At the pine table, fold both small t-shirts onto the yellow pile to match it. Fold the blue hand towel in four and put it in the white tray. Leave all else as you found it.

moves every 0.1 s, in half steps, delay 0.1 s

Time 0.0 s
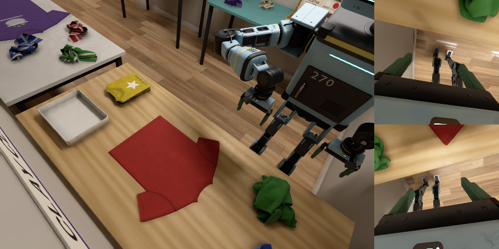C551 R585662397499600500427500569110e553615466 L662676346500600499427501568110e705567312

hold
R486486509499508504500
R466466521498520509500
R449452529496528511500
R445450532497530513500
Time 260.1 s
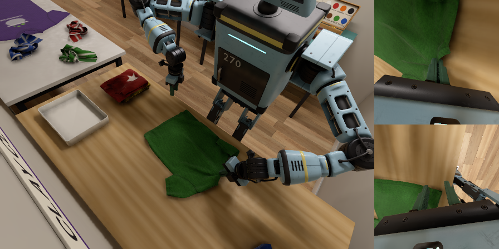C551 R498683450500600500539500592037e454599506 L558703344466588532565547440003e647622328

L513512483507500507500
L513512485505500505521
L510506490497500496500
L505500497489500488523
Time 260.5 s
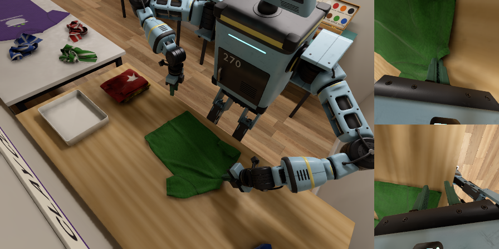C551 R498683450500600500539500592037e454599506 L561706340462586535563552441011e649623329

L500498500487500486500
L502502500487500486503
L502502498487500488500
L504502497489500488500
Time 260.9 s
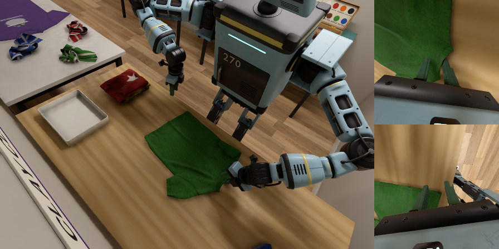C551 R498683450500600500539500592037e454599506 L561706340471592527567540437030e646621328

L511504492489500486500
L517504484487500486500
L522504479487500486500
L524504479487500486500
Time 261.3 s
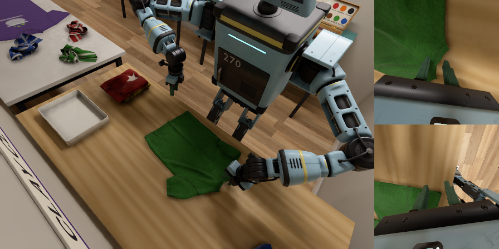C551 R498683450500600500539500592037e454599506 L564706337480596518570527434030e644620327

L524504479487500486500
L523500481487500486500
L522484485487500486500
L521468492487500486500e497476495
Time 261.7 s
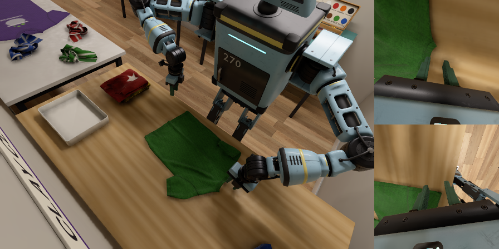C551 R498683450500600500539500592037e454599506 L569706333490599509572513432030e644619327

L522460496489500486500
L518460500489498486503
L512468508494486491500
L502476518497474496500
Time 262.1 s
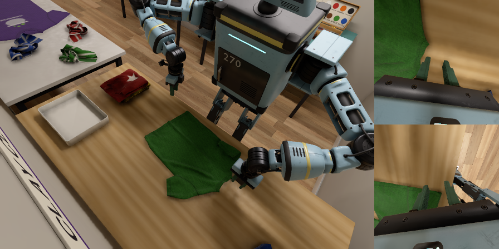C551 R498683450500600500539500592037e454599506 L573698333499600500574501433033e644614326

L499480523500466498500
L497480523500464500500
L497480523502466500500
L497482523502466500504
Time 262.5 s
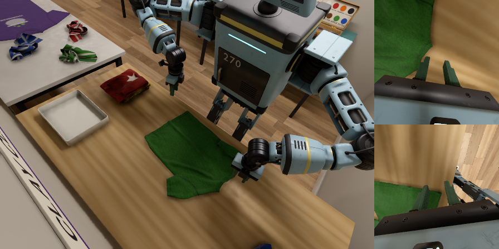C551 R498683450500600500539500592037e454599506 L572693337500600500589500454033e645614326

L497480523500466498500
L497480523500466498500
L499480523500464500500
L499480523500464500504
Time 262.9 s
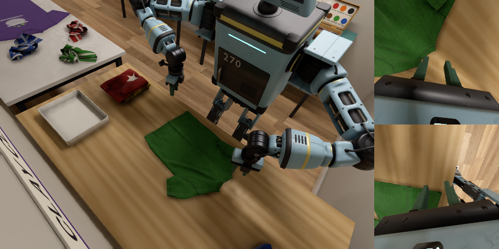C551 R498683450500600500539500592037e454599506 L572689342500600500597500478037e644614326

L499480523500466500500
L496480521502466500500e493492497
L497480523502466500500
L496480521500464500503
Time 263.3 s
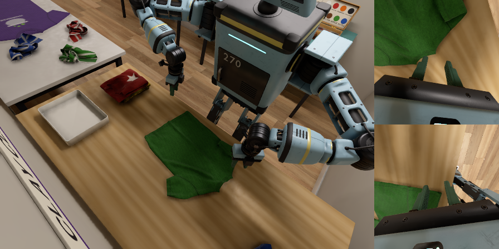C551 R498683450500600500539500592037e454599506 L571685347500600500600500504041e643612325

L499480523500464500500
L498482521500468498500
L498488513500480498500
hold
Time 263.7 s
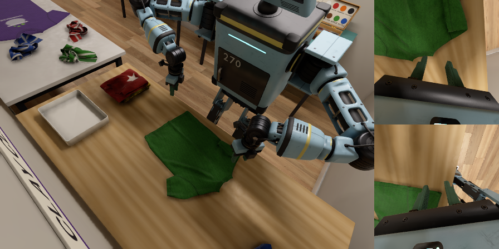C551 R498683450500600500539500592037e454599506 L571681351500600500596500528044e641612325

hold
hold
R513506493500510500500 L508510521500492502497
R526514487500520500500 L514520540500482502496
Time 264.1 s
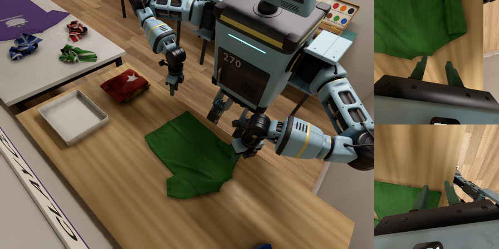C551 R498683449500600500540500592037e454600504 L570681352500600500595500530044e642613325

R533518481500522500500 L518524547498476502500
R531518480500522500500 L518524547498476502500
R529518480500524500500 L518524547500476502500
R529520482500524500497 L518522547500478500496
